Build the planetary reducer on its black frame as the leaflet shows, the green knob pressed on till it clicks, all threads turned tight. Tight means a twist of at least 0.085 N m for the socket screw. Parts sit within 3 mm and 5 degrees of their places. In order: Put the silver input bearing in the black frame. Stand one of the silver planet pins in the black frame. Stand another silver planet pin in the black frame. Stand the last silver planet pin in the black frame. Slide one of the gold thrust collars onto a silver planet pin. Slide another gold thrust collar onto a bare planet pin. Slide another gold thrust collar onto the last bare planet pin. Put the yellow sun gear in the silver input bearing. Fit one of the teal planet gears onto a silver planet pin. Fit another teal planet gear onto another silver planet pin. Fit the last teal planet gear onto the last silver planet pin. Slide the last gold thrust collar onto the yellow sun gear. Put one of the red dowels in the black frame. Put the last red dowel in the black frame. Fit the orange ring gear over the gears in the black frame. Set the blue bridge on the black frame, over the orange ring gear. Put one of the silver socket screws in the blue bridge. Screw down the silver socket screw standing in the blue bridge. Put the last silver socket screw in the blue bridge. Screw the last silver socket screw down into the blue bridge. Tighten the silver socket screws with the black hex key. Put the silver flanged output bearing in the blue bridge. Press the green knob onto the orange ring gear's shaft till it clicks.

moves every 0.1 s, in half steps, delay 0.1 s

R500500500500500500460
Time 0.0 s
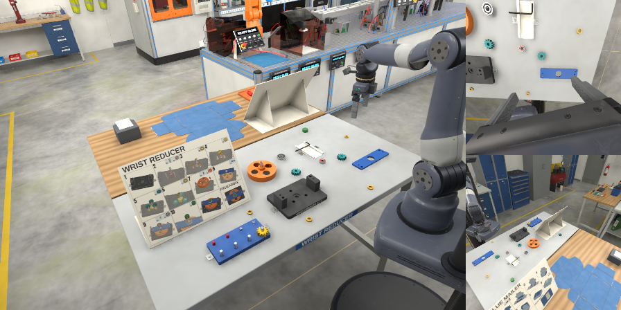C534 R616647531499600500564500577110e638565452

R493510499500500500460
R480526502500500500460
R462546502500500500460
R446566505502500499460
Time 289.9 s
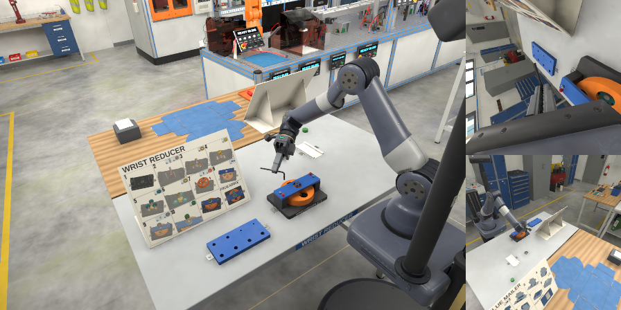C534 R520674473459548422519588544005e586588474

R484526467
R498528488
R502518499
R502506499
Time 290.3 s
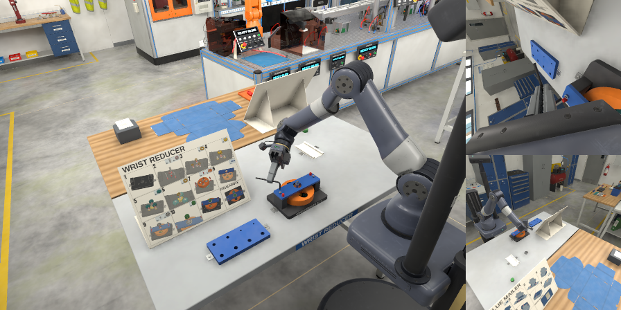C534 R518680468459547422518588544005e582590474

hold
hold
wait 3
R505502502502498499504
R507506501502496499500
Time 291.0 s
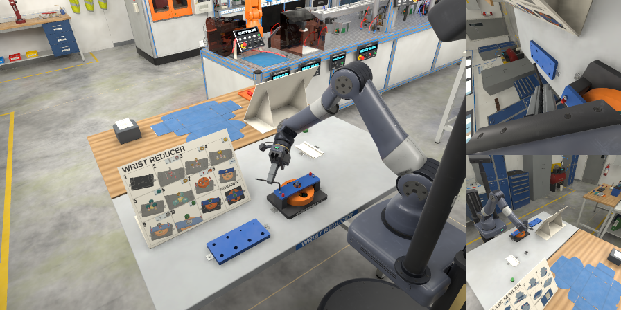C534 R518680468459548422518588544005e582590474

R506508499500496500500
R504508498
R502506499
R501504497
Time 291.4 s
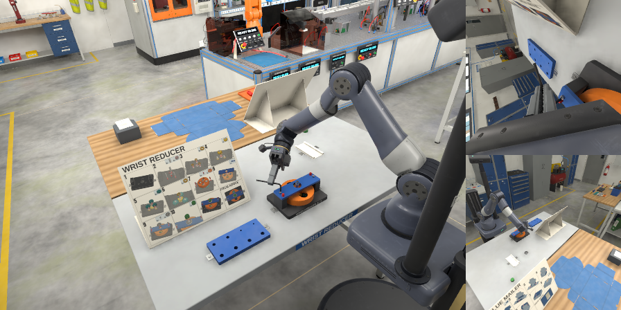C534 R518682468461548421517588545005e582591474

R498502496
R498502496
hold
R502502499
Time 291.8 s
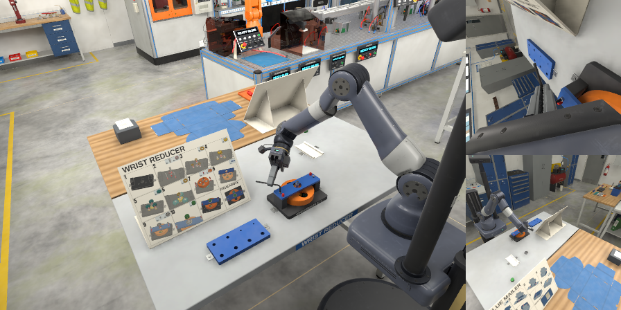C534 R518683468462548421517588545005e581592475

hold
R503502501
hold
hold
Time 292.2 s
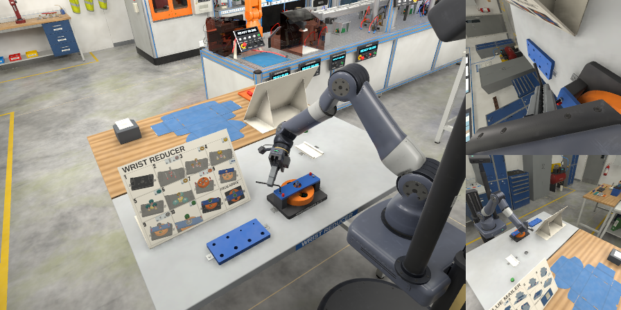C534 R518683468461548421517588545005e581592475

hold
R503498501500504500500
R504498503500510500500
R505498504500520500500
R507500508500526500500
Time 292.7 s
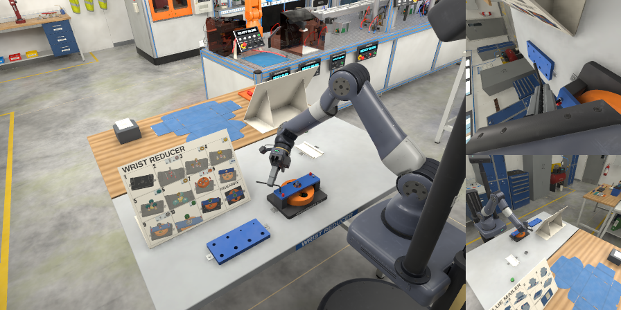C534 R518683469457548423520588544005e583590474

R507498508500530500500
R507498508500530500500
R507498508502528499500
R508500507499524498500
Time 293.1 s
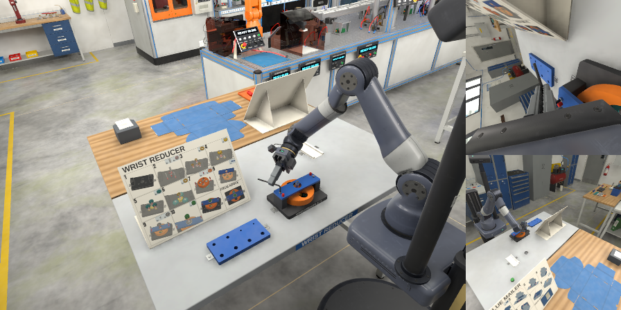C534 R519683471440548437530588538005e587586472

R506500503499514498500
hold
R504498498499494498500
R500498496500486500500
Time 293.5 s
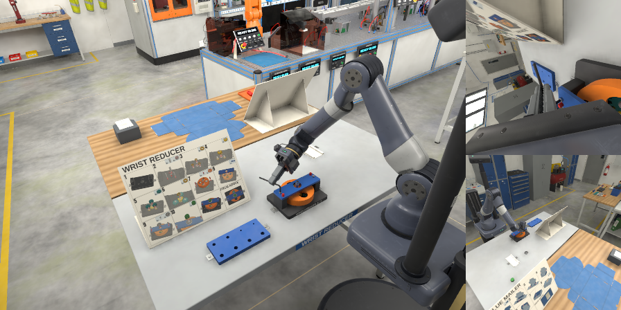C534 R519683471436548440532588536005e588585472

R502498495500486500500
R503496496500490500500
R504492498
R504488498
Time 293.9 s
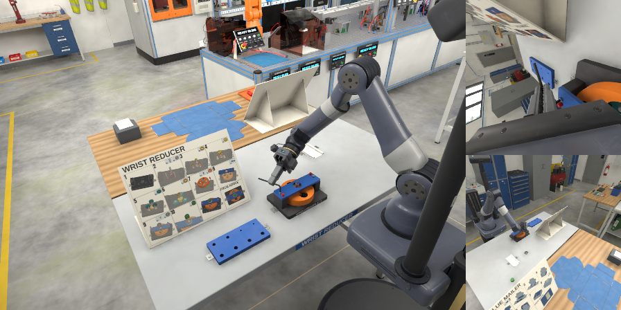C534 R519683471441548435529588539005e587586472

R502484499
R502482499
R502486499
hold
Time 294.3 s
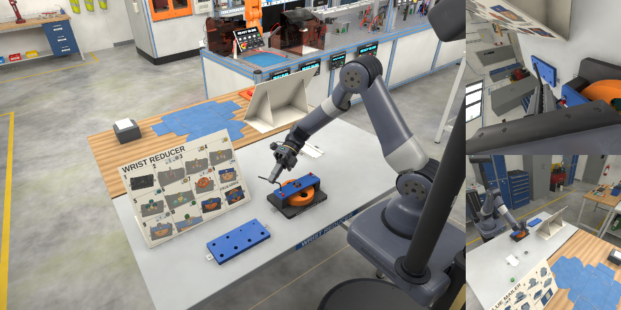C534 R519680470442548435529587539005e588584471

hold
hold
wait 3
R501504518504494495506
R499508535508490489500
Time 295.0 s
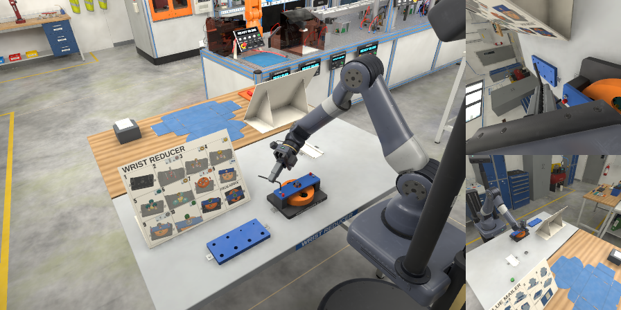C534 R519680471442549434529587539005e588585472

R496512555512486484500
R495514569517482481500
R493516575519480481500
R493516575520480482500
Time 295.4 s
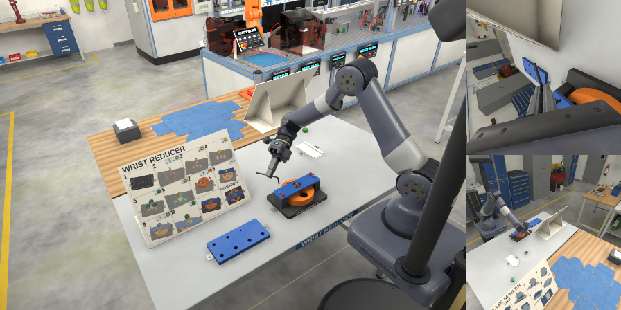C534 R517683484457562434534579552005e584591477

R495516574523480483500
R499514573523480483500
R505514568522480486500
R513514566523480488500
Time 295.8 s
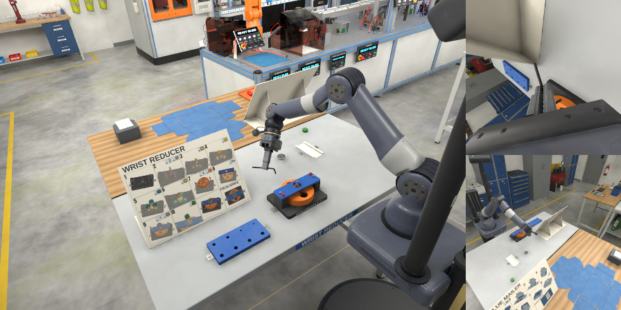C534 R516686500476576440534564569005e579600482

R523512563524478489500
R531512556523478492500
R539512551523476492500
R545510548523476492500
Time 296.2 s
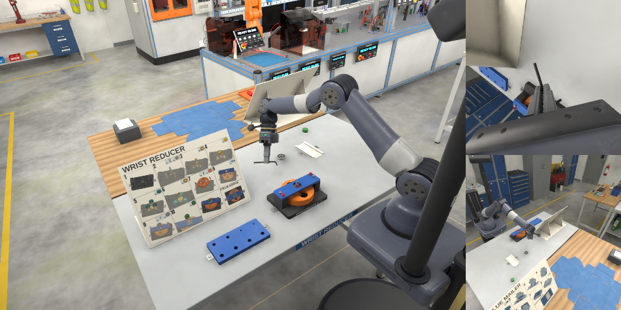C534 R521690514491587452525549584005e578604485

R548508547525478495500
R553508546523478496500
R554510545521478497500
R553510546522476499500
